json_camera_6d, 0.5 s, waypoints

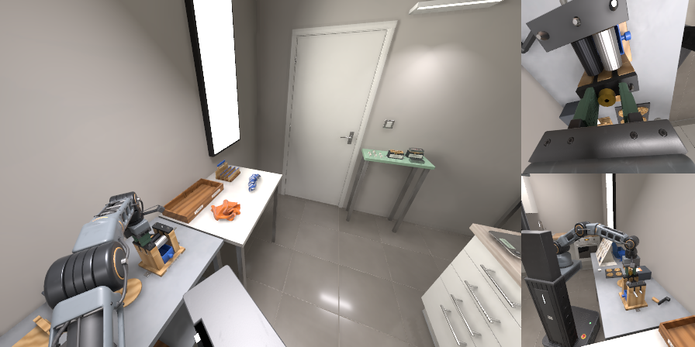R -488 271 718, 0 87 49, 88 23 -42, 35. Base. Head -130 29. Camera 772, 0 -87 -49
{"arm": {"position": [-0.488, 0.271, 0.718], "rotation": [0.478, -0.427, 0.767, 0.878, 0.230, -0.419], "gripper": 0.035}, "base": [0.000, 0.000, 0.000], "head": [-2.265, 0.509]}

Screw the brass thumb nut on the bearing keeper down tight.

{"arm": {"position": [-0.488, 0.271, 0.718], "rotation": [0.483, -0.426, 0.765, 0.875, 0.232, -0.424], "gripper": 0.019}, "base": [0.000, 0.000, 0.000], "head": [-2.265, 0.509]}
